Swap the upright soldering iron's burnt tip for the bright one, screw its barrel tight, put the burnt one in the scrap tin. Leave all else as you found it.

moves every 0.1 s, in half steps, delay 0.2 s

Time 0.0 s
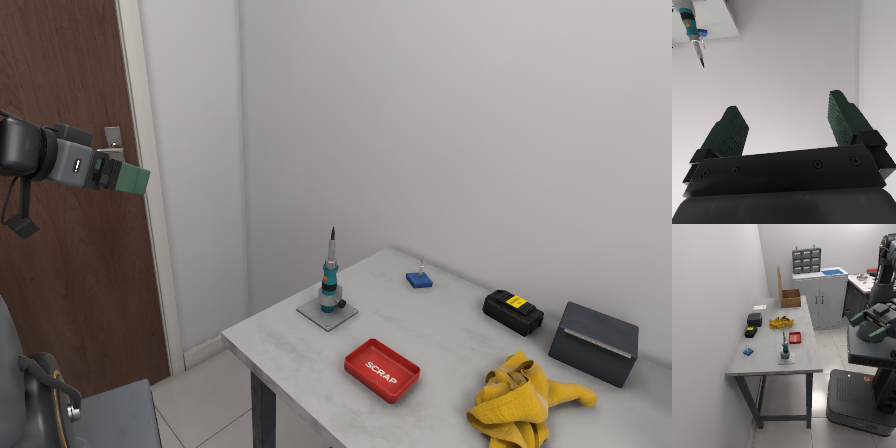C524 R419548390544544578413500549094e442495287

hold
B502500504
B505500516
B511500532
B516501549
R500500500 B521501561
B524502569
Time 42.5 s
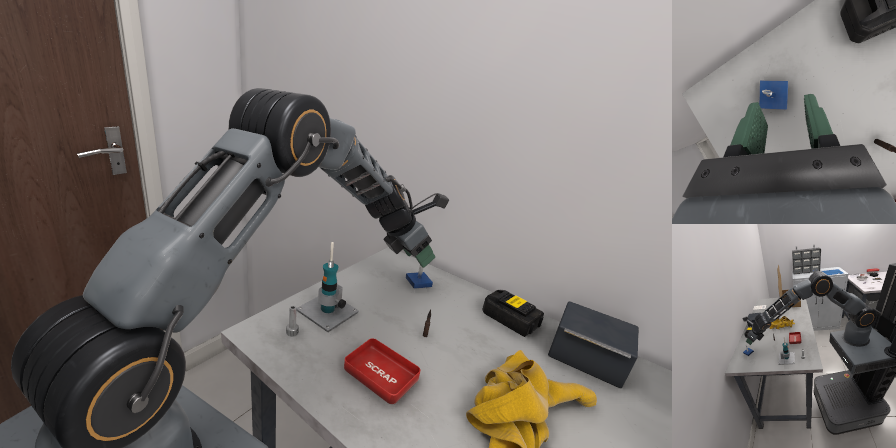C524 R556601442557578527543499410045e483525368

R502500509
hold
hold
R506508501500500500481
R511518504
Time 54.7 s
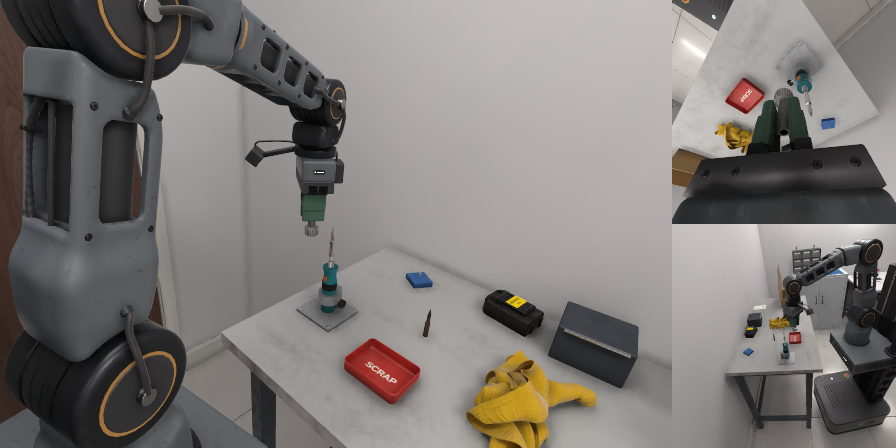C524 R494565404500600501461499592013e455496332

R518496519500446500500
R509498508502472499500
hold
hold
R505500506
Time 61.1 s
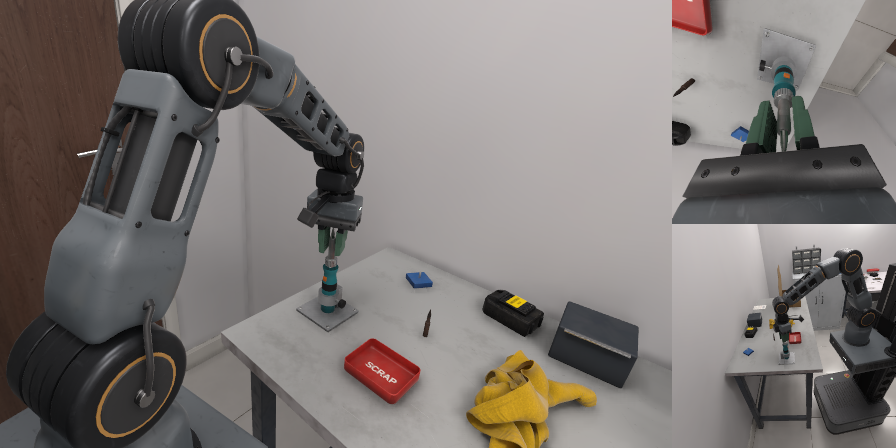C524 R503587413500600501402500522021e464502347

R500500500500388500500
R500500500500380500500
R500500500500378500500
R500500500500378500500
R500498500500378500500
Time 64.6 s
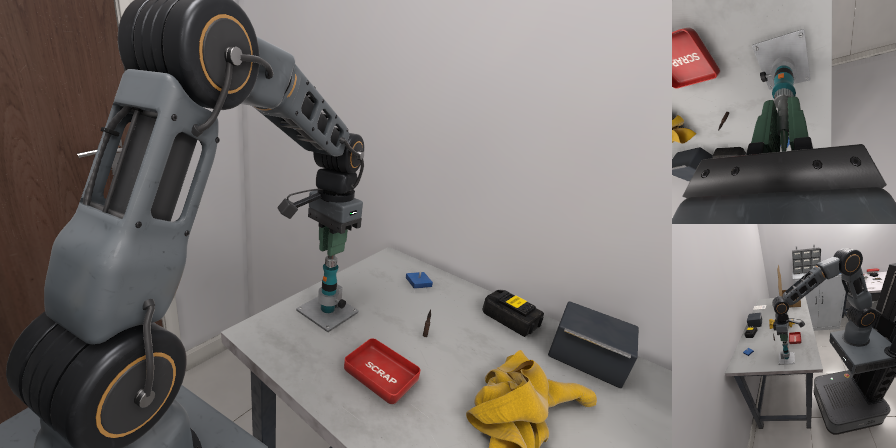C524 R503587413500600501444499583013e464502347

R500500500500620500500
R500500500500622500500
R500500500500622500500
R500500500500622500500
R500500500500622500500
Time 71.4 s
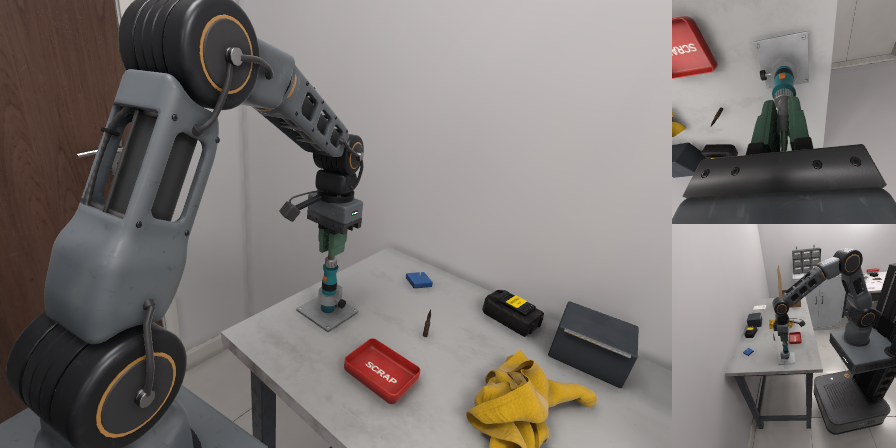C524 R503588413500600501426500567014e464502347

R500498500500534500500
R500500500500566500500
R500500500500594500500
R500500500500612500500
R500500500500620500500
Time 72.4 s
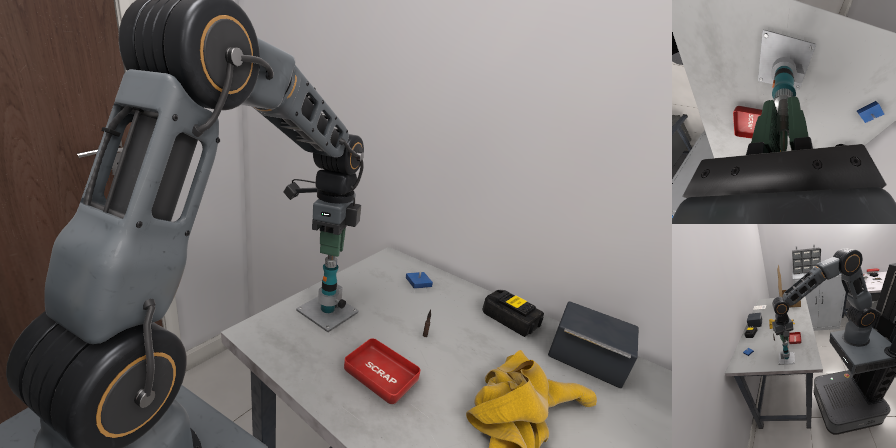C524 R503588413500600501554500584013e465502347

R500500500500622500500
R500500500500622500500
R500500500500622500500
R500500500500622500500
R500500500500622500500
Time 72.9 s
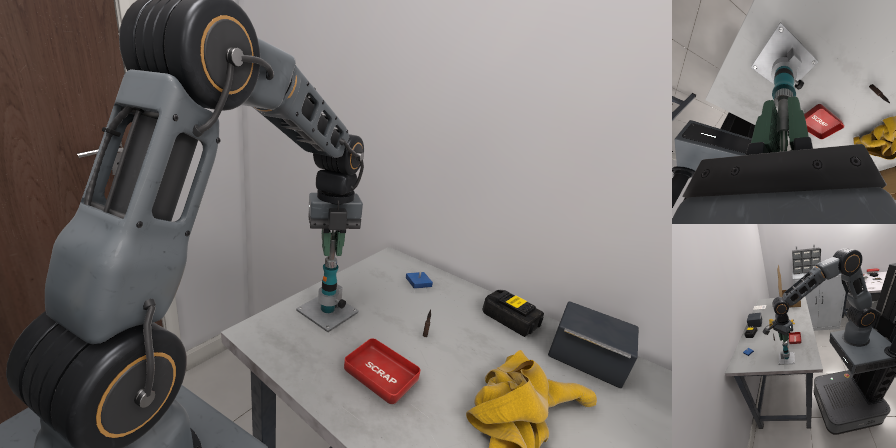C524 R503588413500600501600500491013e465502347

R500500500500622500500
R500500500500622500500
R500500500500622500500
R500500500500624500500
R500500500500622500500
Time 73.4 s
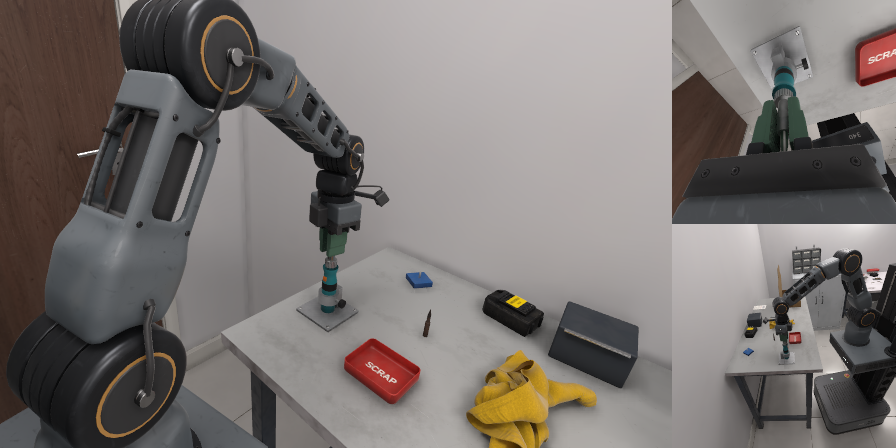C524 R503588413500600501538501407013e465502347

R500500500500622500500
R500500500500622500500
R500500500500624500500
R500500500500624500500
R500500500500622500500
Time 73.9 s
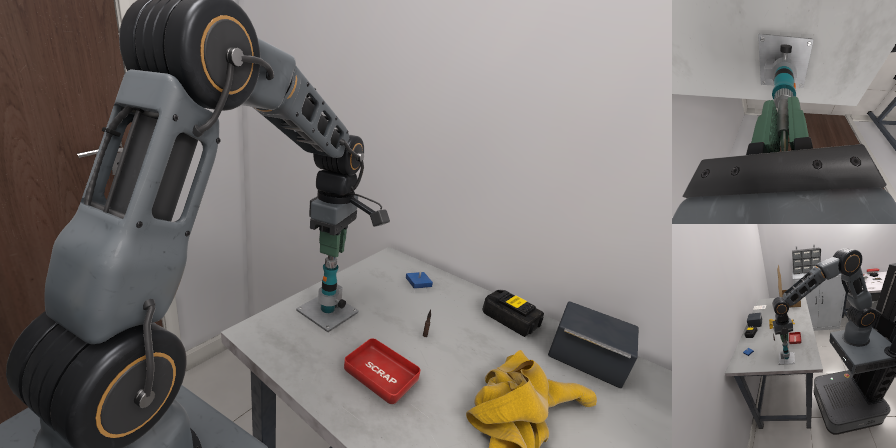C524 R503588413500600501427500432013e465502347

R500500500500618500500
R500500500500606500500
R500500500500588500500
R500498500500552500500
hold
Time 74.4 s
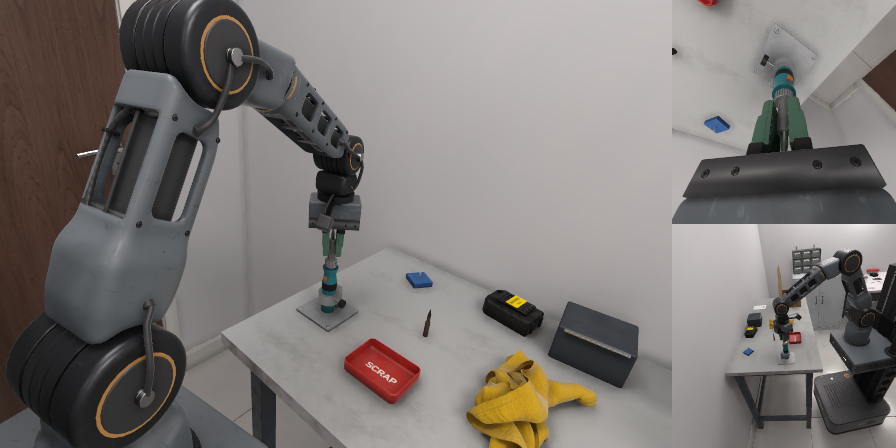C524 R503588413500600501401500516013e465502347

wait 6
R500496500500500500510
R500496500500500500508
hold
hold
hold
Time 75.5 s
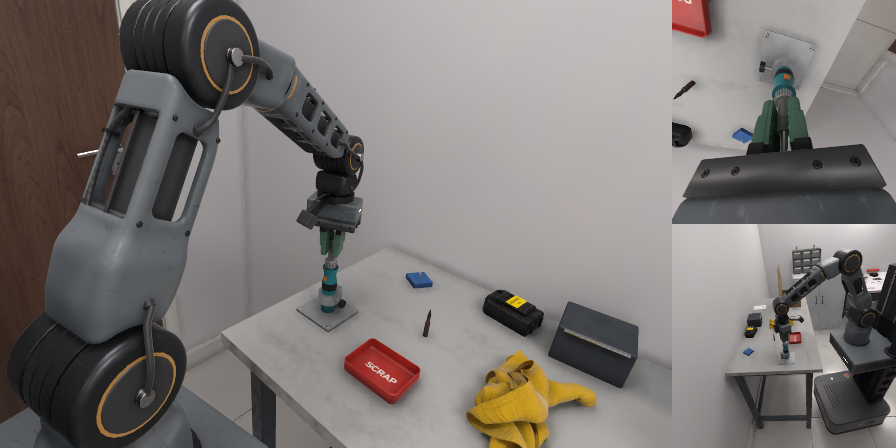C524 R503588413500600501405500531013e465502347

hold
R500502500500484500500
R500502500500454500500
R500502500500422500500
R500500500500400500500
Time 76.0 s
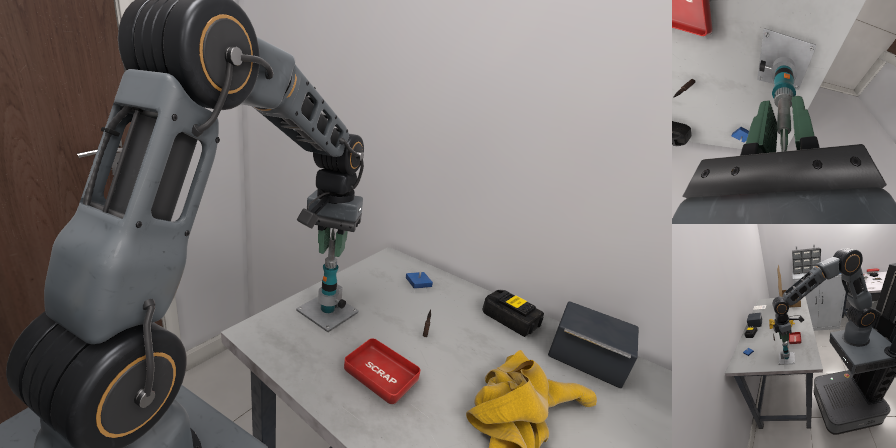C524 R503588413500600501403500523021e464502347

R500500500500390500500
R500500500500386500500
R500500500500386500500
R500500500500386500500
R500500500500384500500
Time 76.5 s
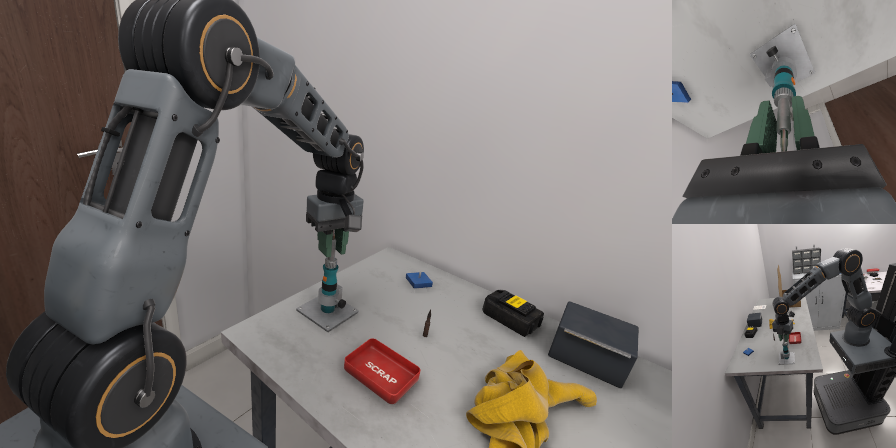C524 R503588413500600501430501429021e464502347

R500500500500384500500
R500500500500392500500
R502500499500408500500
R502500499500434500479
R500500500500468500500
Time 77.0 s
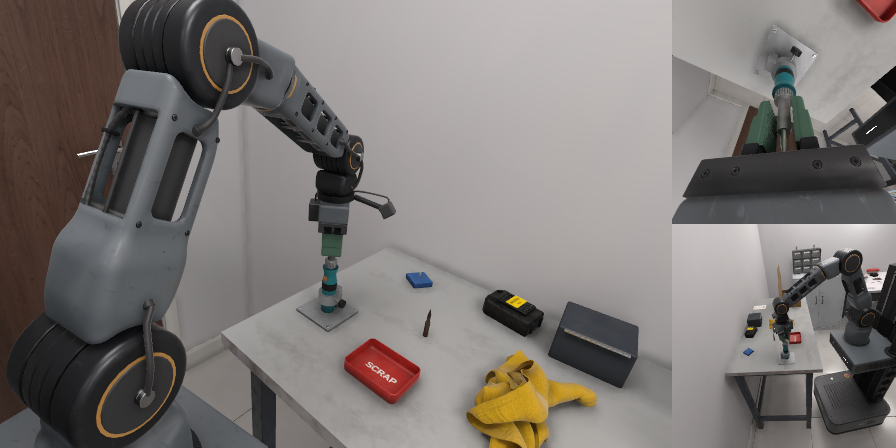C524 R503588413500600501512501401021e465502347

hold
hold
hold
hold
R500500500500518500500
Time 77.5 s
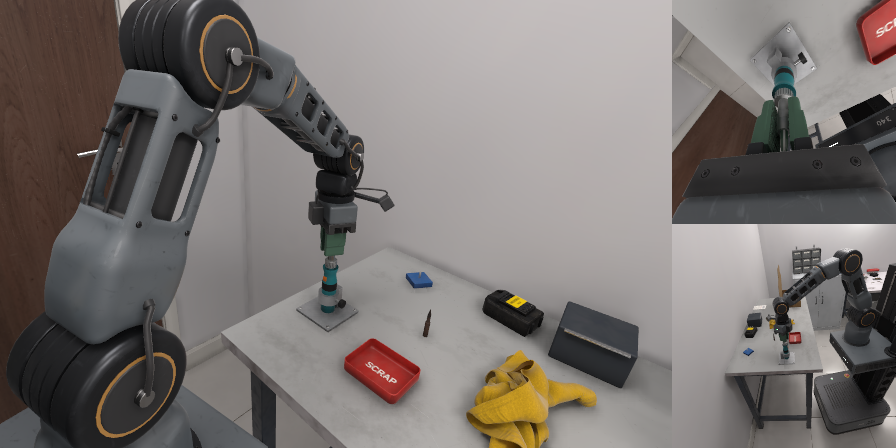C524 R503588413500600501533501406013e465502347

R500500500500546500500
R500500500500576500500
R500500500500600500500
R500500500500610500500
R500500500500614500500
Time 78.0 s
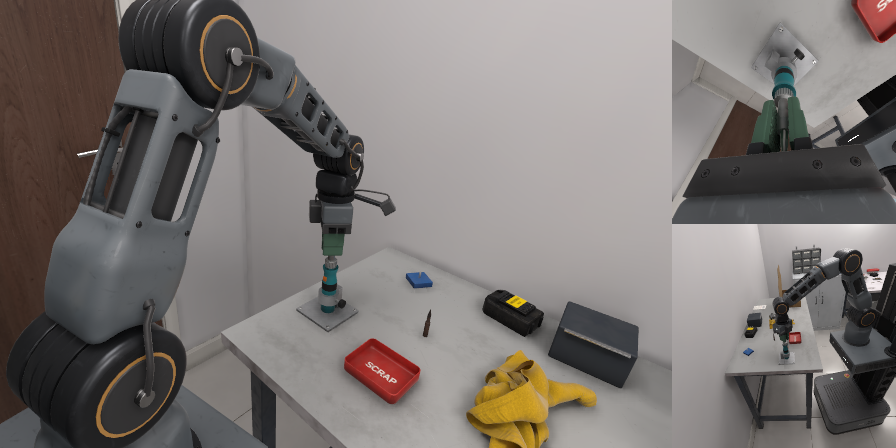C524 R503588413500600501484501401013e465502347

R500500500500616500500
R500500500500616500500
R500500500500616500500
R502500499500618500500
R502500499500610500500
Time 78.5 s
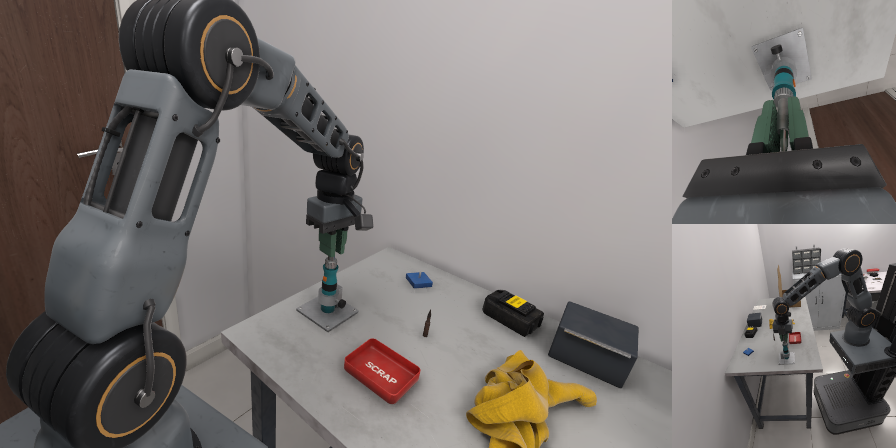C524 R503588413500600500408500462014e465502347

R500500500500596500500
R500500500500566500500
R500500500500534500500
hold
hold
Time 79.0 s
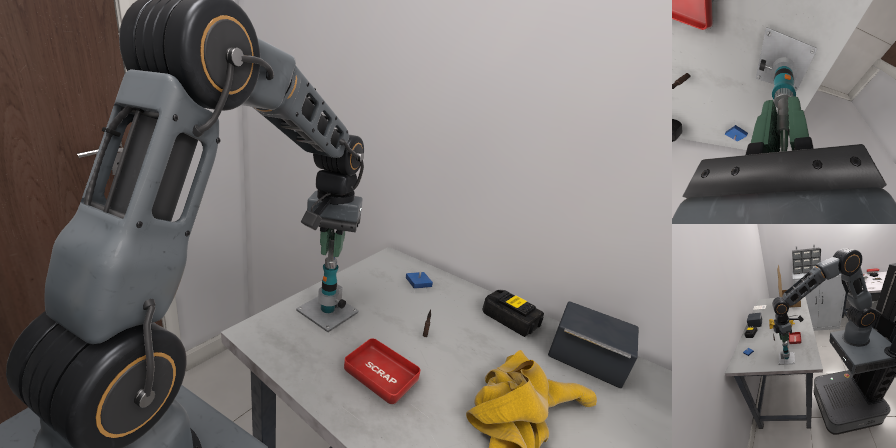C524 R503588413500600500405500530014e465502347

hold
hold
hold
R500502500
hold
hold
R500502500500500500511
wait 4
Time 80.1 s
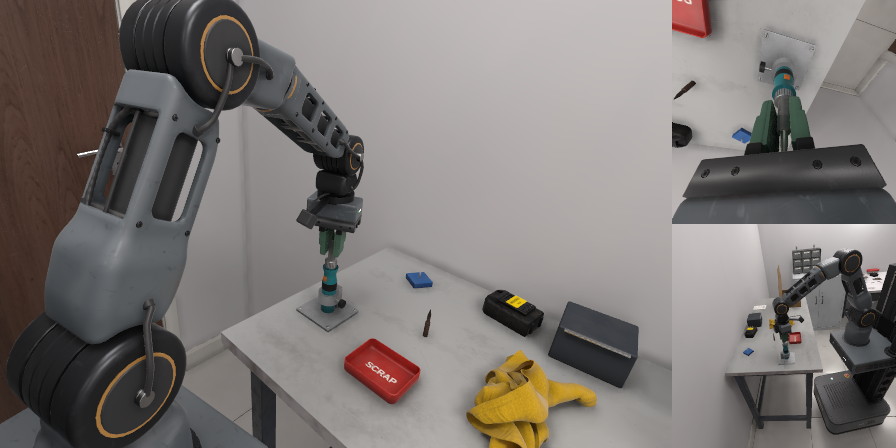C524 R503588413500600500405500531024e465502347

hold
R500492500500496500521
R500480500500490500500
R501460502502478499500
R503440500502464499500
R512430496500450497500
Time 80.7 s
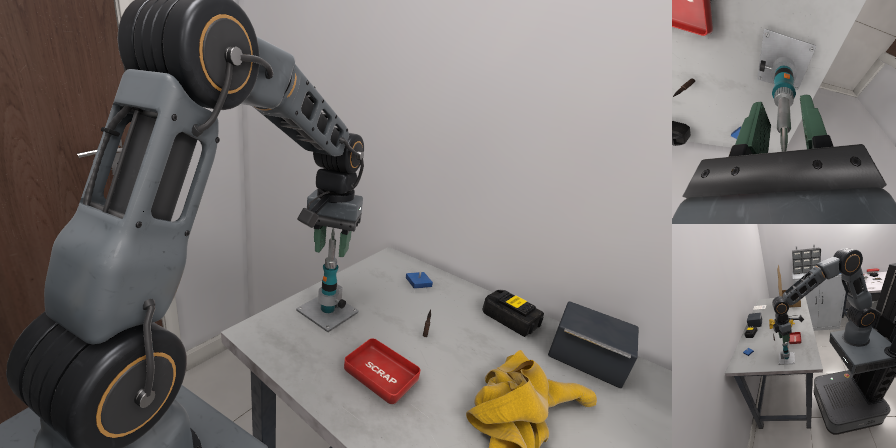C524 R503586413500600501404500526045e464501346

R530434489502438493500
R556456481503428485500
R584484471506422475500
R601508466504418469500
R608522463499416463500
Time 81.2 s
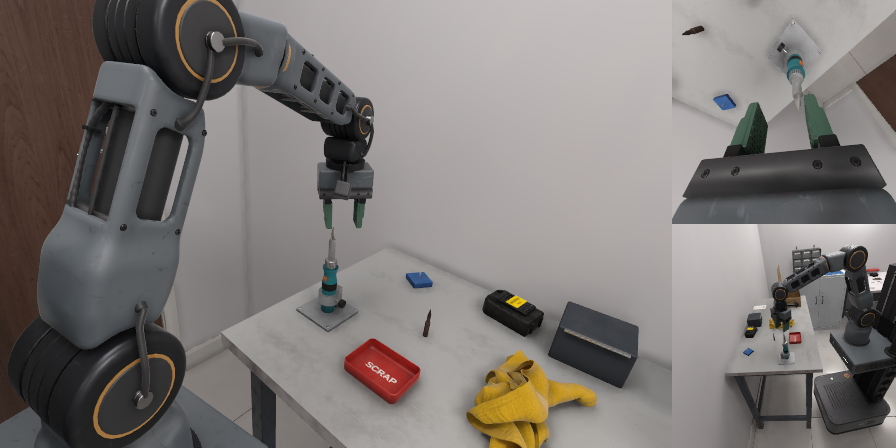C524 R511571410508600505404508474045e463499340

R605536462490416459500
R601552463482414455500
R586568467475414453500
R571584474468418454500
R552594482464424457500
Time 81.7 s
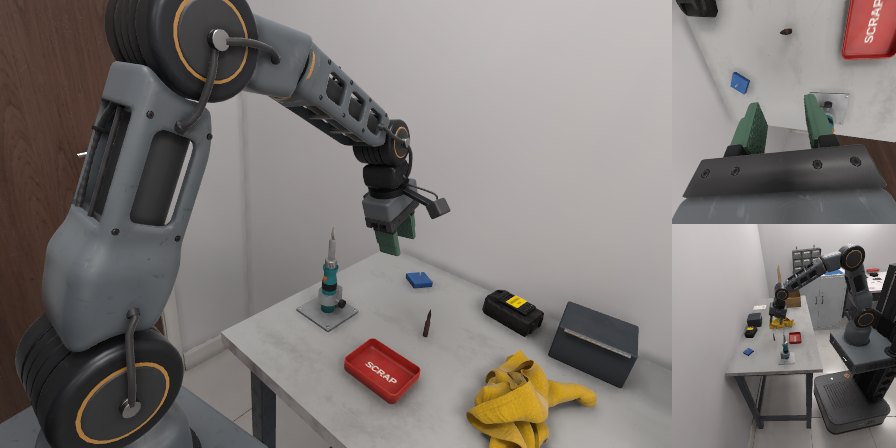C524 R540582399538592514463529412045e468500338

R534596488464434465500
R518584493469448471500
R506562498477464480500
R501538502486478488500
R500518500
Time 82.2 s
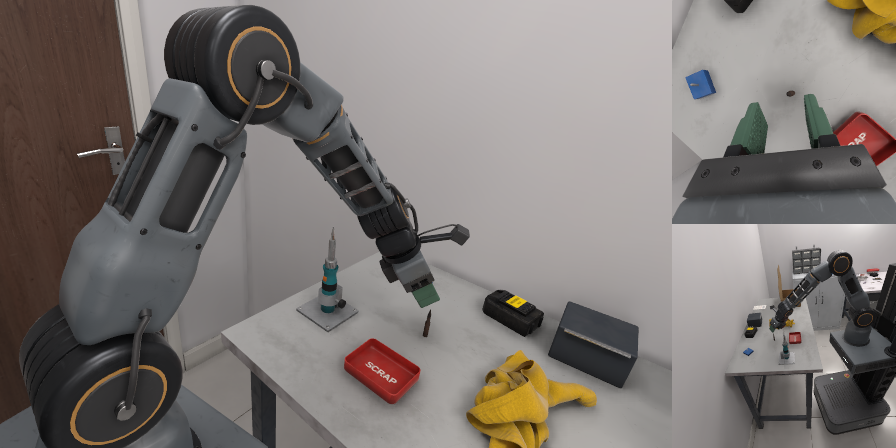C524 R549603396556581514519503402045e476506346

hold
hold
hold
R503510500500500500481
R504524499
R508542501
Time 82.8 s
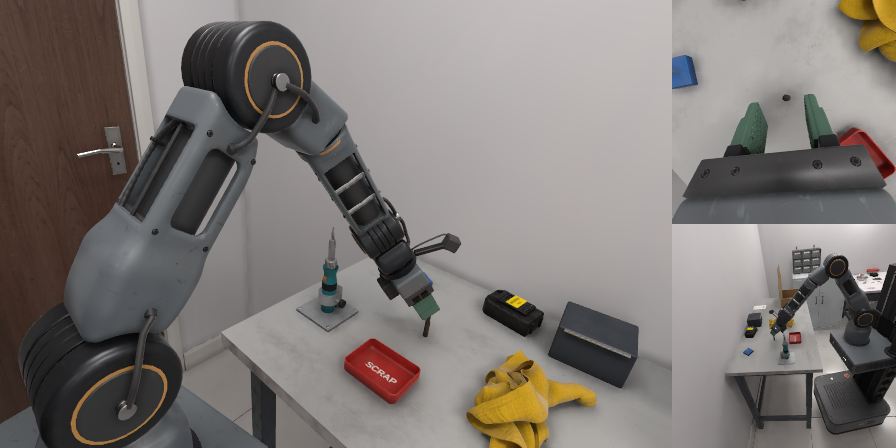C524 R549605396558581514523500403045e478507347

R510554503
R510556503
R508548501
R508532501
R506518501
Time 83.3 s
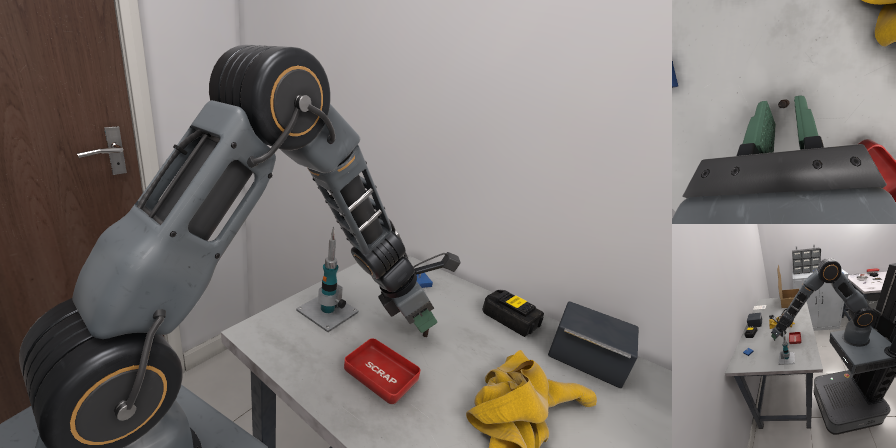C524 R551617397558581514523500403026e484513353

R503508500
hold
hold
R500500500500500500474
hold
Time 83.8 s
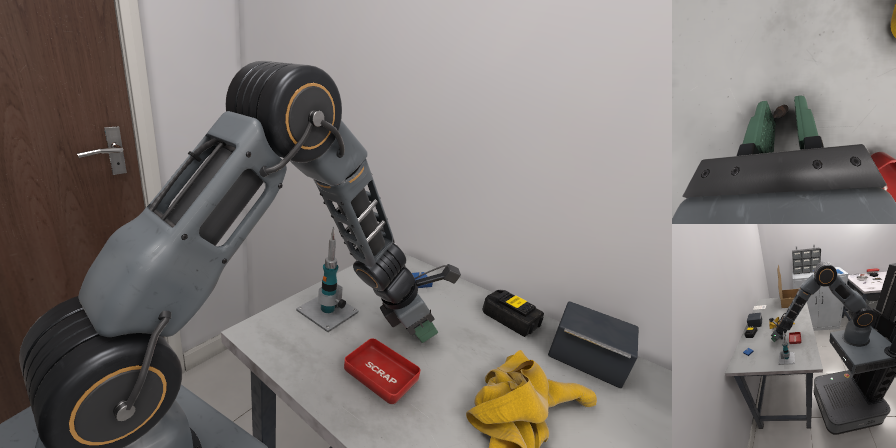C524 R552621397558580514523500403026e486515354

hold
hold
hold
hold
hold
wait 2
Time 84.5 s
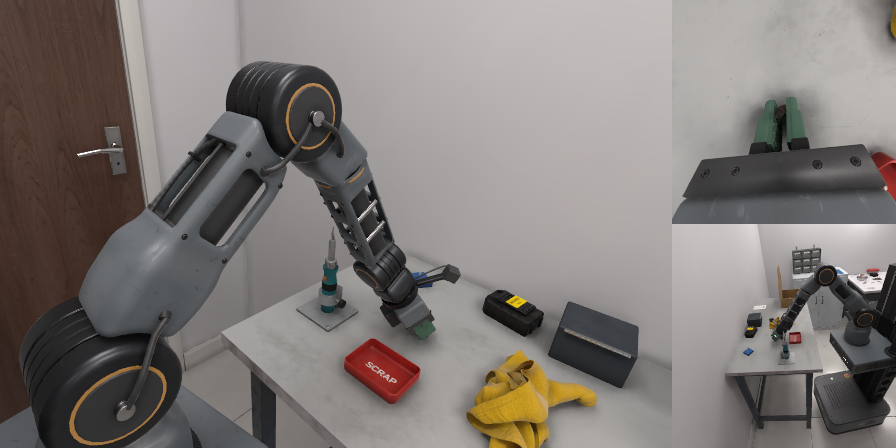C524 R552621397558580514523500403009e486515354

hold
R500488500
R500474500
R500456500
R500446500
R500450500
R500466500
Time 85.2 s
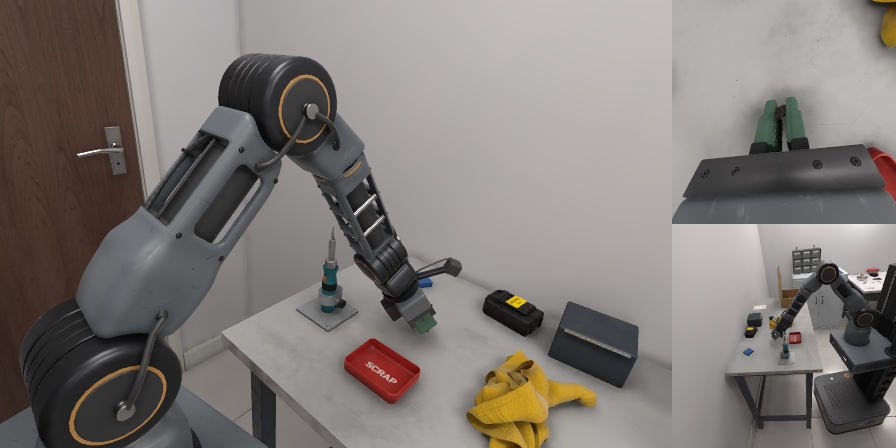C524 R552613397558581514523500403009e482511351

R501484502
hold
hold
hold
R497494492490490497500
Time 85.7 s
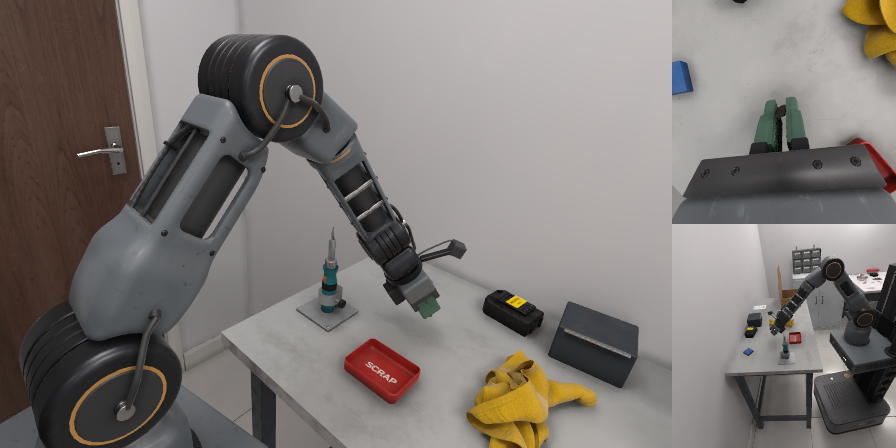C524 R552608397558581514523500403009e480509349

R492488486477476493500
R483478475457456488500
R475472469439438485500
R470470462425426486500
R469474458418422486500
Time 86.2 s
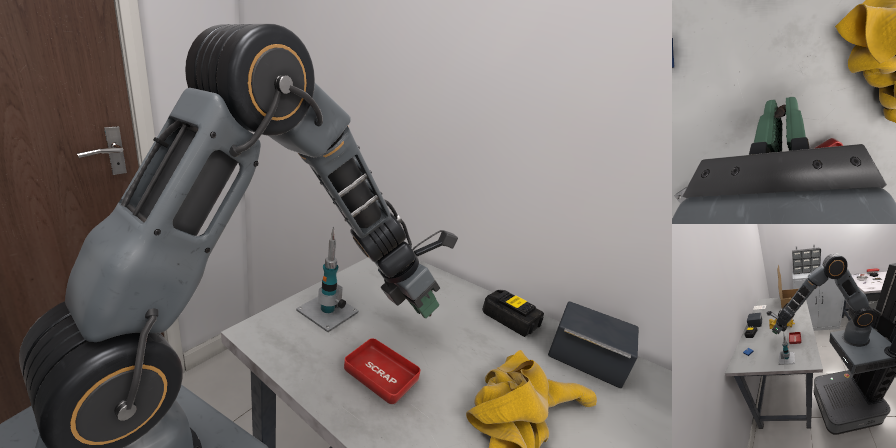C524 R549604392561579508549471417009e476506346

R469480458416422490500
R468484456412422496500
R468490456410424500500
R469494458411426504500
R469500458411428510500
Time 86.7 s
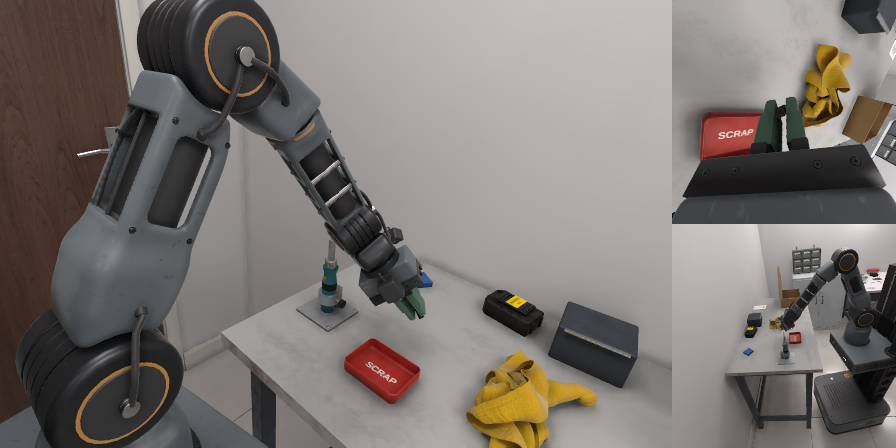C524 R541599381565575492576435505009e469501341

R469506458410430513500
R468518459413432516500
R471524464421438519500
R478524472440454517500
R485518481460472514500
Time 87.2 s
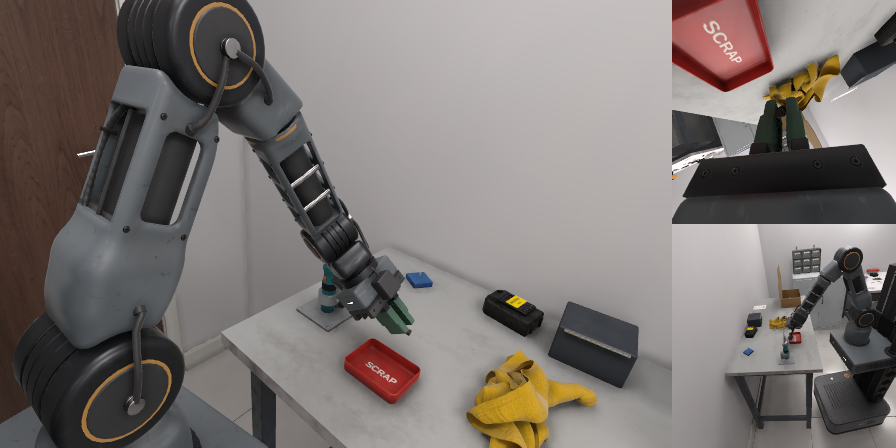C524 R533602371567571476551480584009e467501342

R493510491479486506500
hold
hold
hold
R501512502
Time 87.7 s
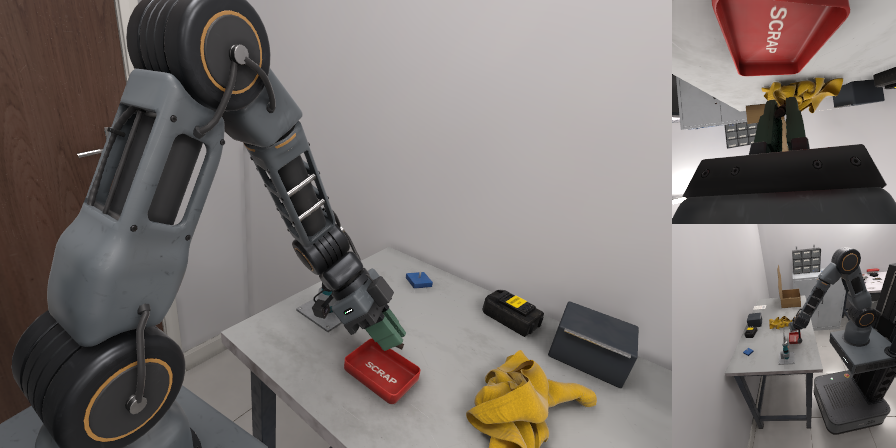C524 R531604368566570471540500592009e468502344

R501524502
R501544502
R501556502
R501556502
R500544500
R499528498
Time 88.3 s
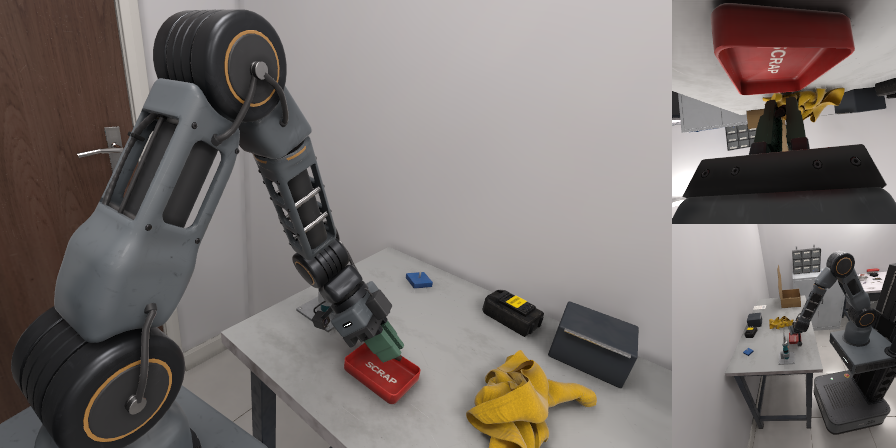C524 R531614369566569471540500592009e473507351

R500514500500500500510
R500504500
R500502500
hold
hold
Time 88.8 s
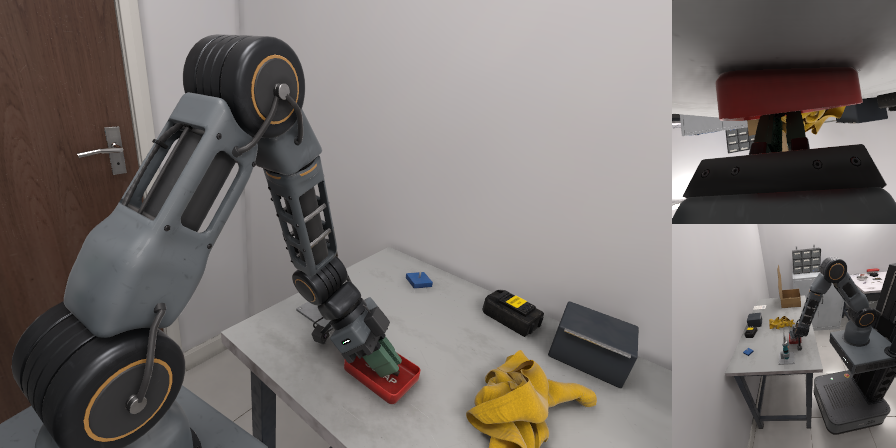C524 R531619369566569471540500592009e475509354

hold
hold
hold
hold
R497488502
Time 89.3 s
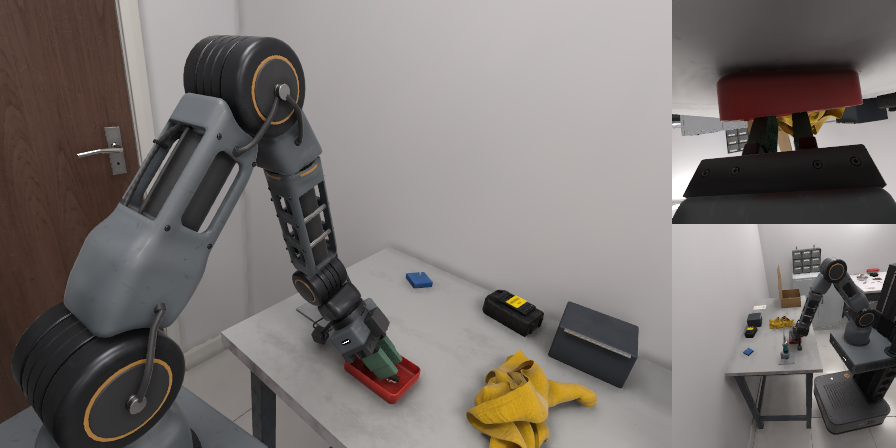C524 R531620369566569471540500592019e475509354

R492472503501500502540
R485448507501500502540
R476428511501500502540
R464412516501500504540
R455406520502500506540
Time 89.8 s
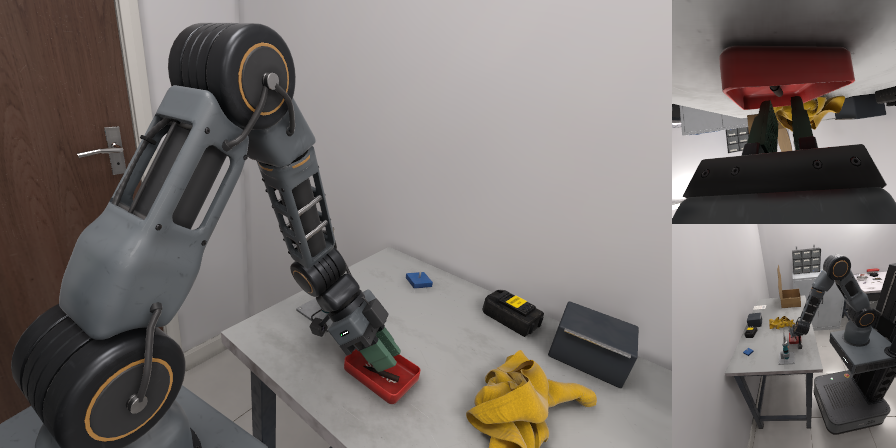C524 R528610370565570472540499592019e469504348

R451406521502500506540
R452412523502500506540
R462432517502500506540
R476456511501500504540
R489478506
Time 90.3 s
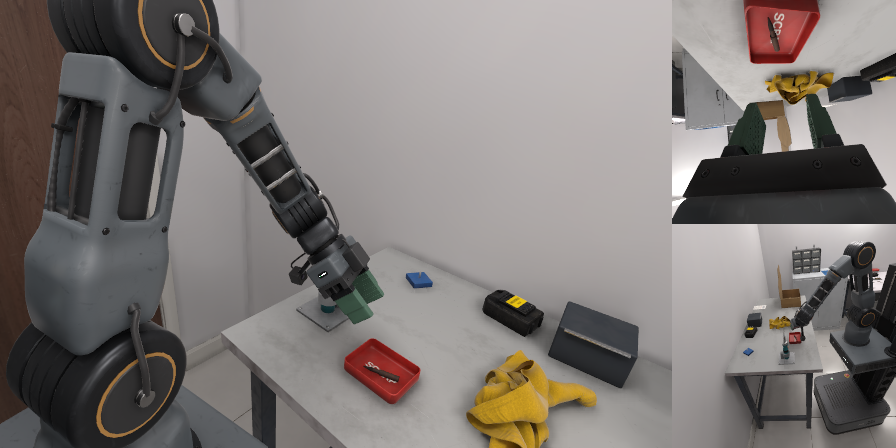C524 R517589375562574474540499592059e455496332

hold
hold
hold
hold
hold
